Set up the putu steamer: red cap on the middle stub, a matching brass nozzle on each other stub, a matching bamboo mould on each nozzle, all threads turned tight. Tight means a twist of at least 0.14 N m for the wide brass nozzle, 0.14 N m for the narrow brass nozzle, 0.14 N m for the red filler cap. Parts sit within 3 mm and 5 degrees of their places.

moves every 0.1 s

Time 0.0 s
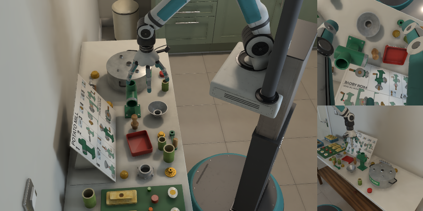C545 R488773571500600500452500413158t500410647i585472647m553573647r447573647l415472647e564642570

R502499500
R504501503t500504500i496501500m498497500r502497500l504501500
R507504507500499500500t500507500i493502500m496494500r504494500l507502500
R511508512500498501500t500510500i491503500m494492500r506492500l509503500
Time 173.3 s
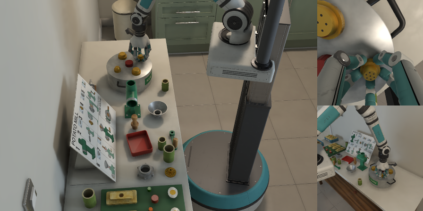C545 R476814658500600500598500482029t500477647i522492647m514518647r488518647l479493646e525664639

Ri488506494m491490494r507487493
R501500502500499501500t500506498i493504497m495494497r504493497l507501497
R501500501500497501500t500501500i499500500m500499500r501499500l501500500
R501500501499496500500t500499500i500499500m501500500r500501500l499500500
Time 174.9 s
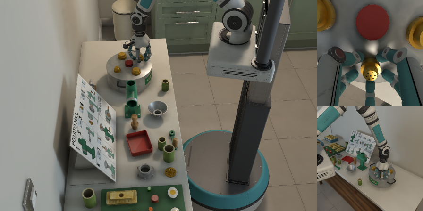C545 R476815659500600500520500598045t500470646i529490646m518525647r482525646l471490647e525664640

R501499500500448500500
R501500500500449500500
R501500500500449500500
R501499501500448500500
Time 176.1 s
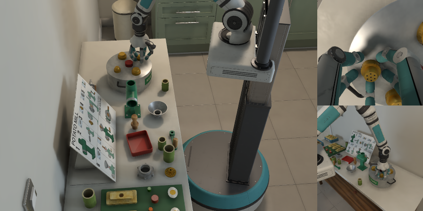C545 R476814659500600500401500514045t500470646i529491646m518525647r482525646l471490647e525664639

R501499501500500500500
hold
hold
R501499500500502500500t500501500i499500500m499499500r500499500l502501500
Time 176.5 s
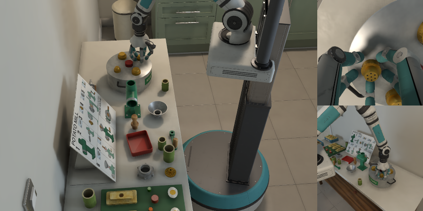C545 R476814659500600500401500514045t500470646i529491646m518525647r482525646l471490647e525664640

R501499500500504500500t500505500i496501500m497496500r502497500l505502500
R500499500500504500500
R500500500500504500500t500505500i496501500m497496500r503497500l505501500
R500500500500505500500t500505500i496502500m497496500r503497500l505501500
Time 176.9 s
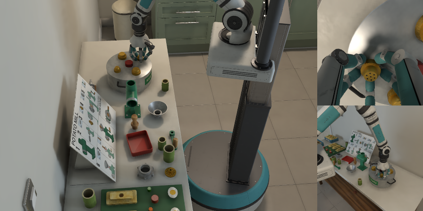C545 R476814659500600500402500521036t500475646i525492646m515521647r484522646l476492647e525665639

R500499500500508500500t500505500i496502500m497496500r503497500l505501500
R500500500500524500500t500499500i496502500m499500500r502496500l505502500
R501500500500542500500i495501500r502496500l500500499
R501500500500550500500t500499499i500500499r503496500
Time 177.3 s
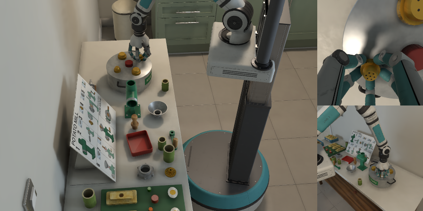C545 R476814659500600500421500561033t500475647i522492647m515520647r486519647l477494647e525665639

R501500500500552500500t500505498i496502497m496495497r502497498l506501497
R501500501500552500500t500508497i492504495m493491495r504493495l512503495
R501500500500552500500t500510496i488505494m492489494r506491494l514504494
R501499500500552501500m493490495
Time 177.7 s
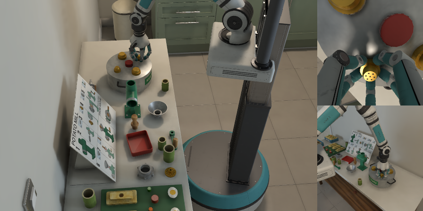C545 R476815659501600500486500599029t500477646i522492646m513519646r488519646l478495646e525665639

R501499500500552501500t500508497i489505495l513502495
R501499501500552500500r505491495
R500499501500550500500
R500499500500545500500
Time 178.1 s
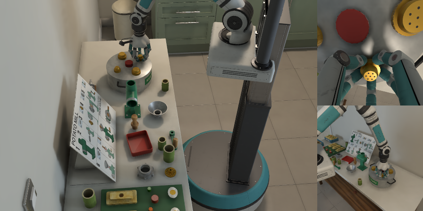C545 R476815659500600500551500586029t500477646i521491646m514518646r489519646l478496647e525665639

R500499501500539501500
R500499501500531501500i490508495m490493495r502489496l514498495
R501499501500522500500i491510495m488494495r500488496l514496495
R501499501500512500500
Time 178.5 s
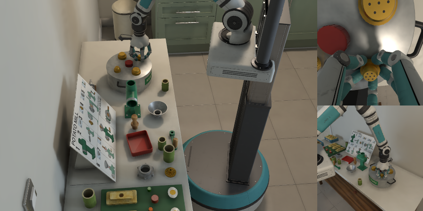C545 R476814659500600499585500552030t500477647i521491646m516516646r491521646l477498647e525665640

Ri492511495m487495495r498486495l515494494
hold
Rt500509496m487497495l516493493
R501500500501504500500i491508495m486496495r498485495l518493493
R501499500501517500500t500511495i490508494m486496494r498484494l519493492
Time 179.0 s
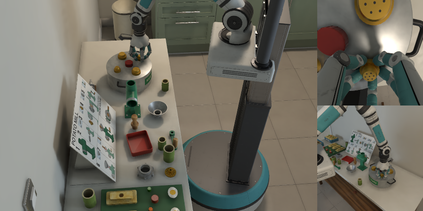C545 R476814659500600500587500550029t500477647i521493646m514516646r491521646l477497647e525665640

R501499500500531500500
R501500500500533500500m485496494r501486494
R501499501500528500500i490511494m486493493
R501499501500517500500i490513494m487492493r501487495l516499492
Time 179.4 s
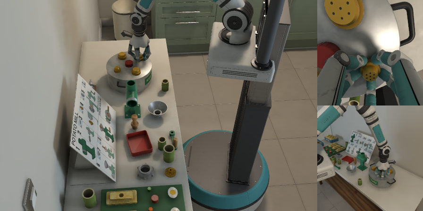C545 R476814659500600500599500511030t500478646i520489646m513519647r488520646l480491647e525665639

R501500501500507500500i492515494l515502492
Rr505487494
hold
Rt500507497i493507496m491493495r504490496l512500495
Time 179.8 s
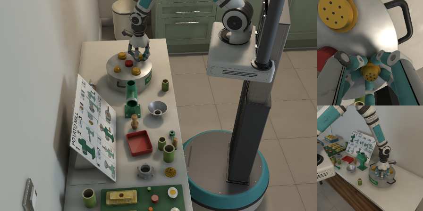C545 R475814659500600500600500505030t500479646i519489646m514519647r485518646l479493646e525665639

R502499501500497500500t500502499i498504499m496498499r501497499l504500499
R502499501500493500500t500499500i500499500m500501500r499500500l500499500
R502499501500492500500i501500500m500501500
R502497500500492500500r500501500l499500500
